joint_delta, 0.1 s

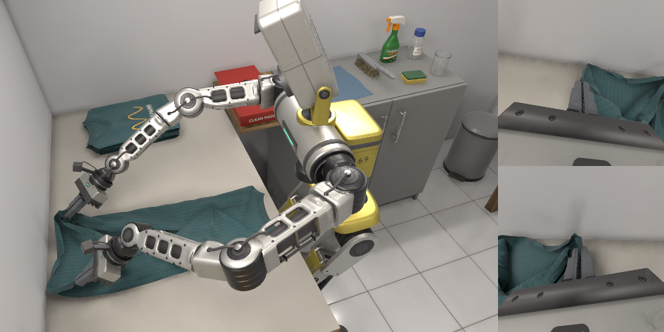R joints 89 10 -137 40 -3 1 -49, 760 -118 836, 81 32 -50, 37 -93 0, 4. L joints 85 26 -100 71 -139 46 69, 702 151 865, 79 -2 -61, -2 -100 0, 2. Torso joints 333. Base. Camera 423 779 1748, -18 -71 -68, -97 25 -1

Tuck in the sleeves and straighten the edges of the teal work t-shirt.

R524489460519521485527496 L499532506512469472505502 B500500500
